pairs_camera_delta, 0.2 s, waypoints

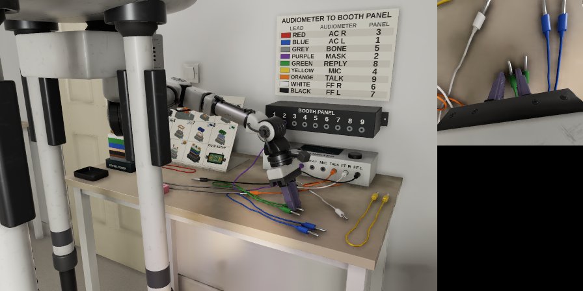R 214 168 1013, 30 95 4, -59 22 -78, 23. Base. Camera 438, -1 -97 -26

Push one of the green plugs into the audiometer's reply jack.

position x=-10 y=-2 z=+7 rotation rx=+0.1 ry=+0.0 rz=+0.0 | base forward=+0 left=+0 turn_left=+0.0
